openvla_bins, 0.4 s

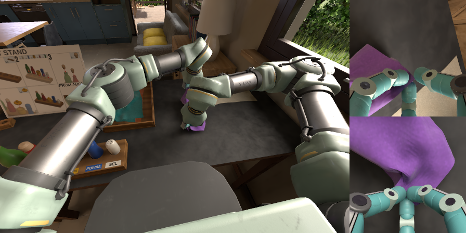R 63 31 552, -5 40 91, 20 90 -39, 2, tips 0 -11 146, 8 2 146, -8 3 146. L 77 -163 645, 2 16 99, -21 -96 17, 7, tips 0 17 147, 8 -3 146, -8 -3 146. Base. Head -10 48. Camera 480, 0 -66 -75

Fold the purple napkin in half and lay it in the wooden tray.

133 121 120 127 127 129 0 128 128 128 128 128 128 128 128 128 130 126 126 128 129 128 0 128 128 128 128 128 128 128 128 128 128 128 128 128 128
